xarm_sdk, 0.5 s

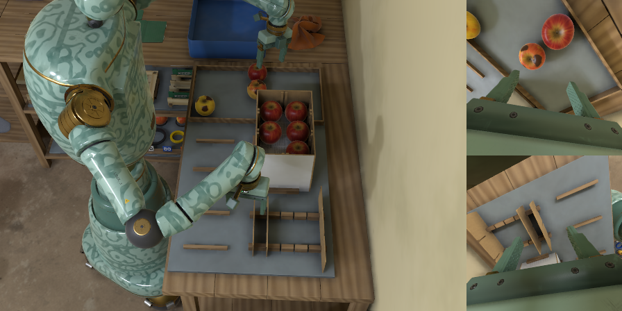R 453 -320 206, -1 0 -100, -99 16 1, 78. L 514 311 156, -11 -15 -98, 81 56 -17, 84. Base. Camera 483 -1120 1454, -5 61 -79, 100 5 -2
right.set_servo_cartesian([452.8, -320.2, 205.6, 179.5, -0.2, -99.1])
right.set_gripper_position(602)
left.set_servo_cartesian([513.7, 311.0, 156.3, -169.9, 3.4, 125.0])
left.set_gripper_position(651)
base.move(0.0, 0.0, 0.0)

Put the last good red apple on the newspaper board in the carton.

right.set_servo_cartesian([452.8, -320.3, 205.6, 179.5, -0.3, -99.1])
left.set_servo_cartesian([487.1, 382.7, 114.0, -165.1, 5.5, 122.1])
